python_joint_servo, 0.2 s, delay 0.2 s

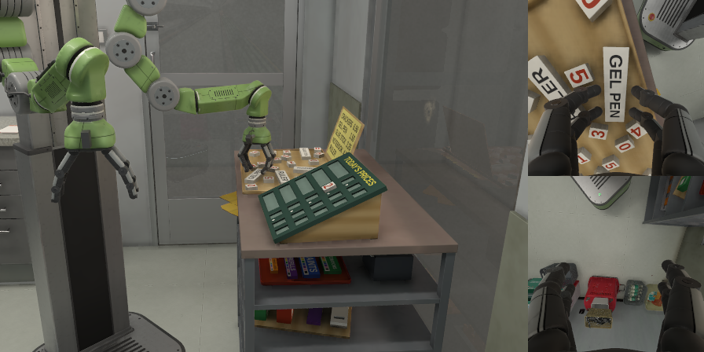R joints 4 -14 73 55 118 150 61, 494 -229 210, 0 0 -100, 61 80 0, 126, tips 18 -74 147, 18 74 147, -18 74 147, -18 -74 147. L joints 61 -26 53 67 142 115 104, 243 495 38, -1 0 -100, -92 -40 0, 42, tips 18 29 147, 18 -29 147, -18 -29 147, -18 28 146. Torso joints 847. Base. Camera 1389 -689 565, -65 69 -32, 73 69 1
right.servo_j([0.077, -0.252, 1.272, 0.963, 2.058, 2.622, 1.062])
right.gripper.move(0.126)
right.move_thumb(0.018, -0.074, 0.147)
right.move_index(0.018, 0.074, 0.147)
right.move_middle(-0.018, 0.074, 0.147)
right.move_ring(-0.018, -0.074, 0.147)
left.servo_j([1.070, -0.459, 0.918, 1.173, 2.476, 2.000, 1.820])
left.gripper.move(0.042)
left.move_thumb(0.018, 0.029, 0.147)
left.move_index(0.018, -0.029, 0.147)
left.move_middle(-0.018, -0.029, 0.147)
left.move_ring(-0.018, 0.028, 0.146)
torso.move(0.847)
base.move(0.000, 0.000, 0.000)

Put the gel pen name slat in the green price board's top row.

left.servo_j([1.068, -0.434, 0.871, 1.156, 2.505, 1.945, 1.851])
left.gripper.move(0.029)
left.move_thumb(0.018, 0.022, 0.146)
left.move_index(0.018, -0.022, 0.146)
left.move_middle(-0.018, -0.021, 0.146)
left.move_ring(-0.018, 0.022, 0.145)
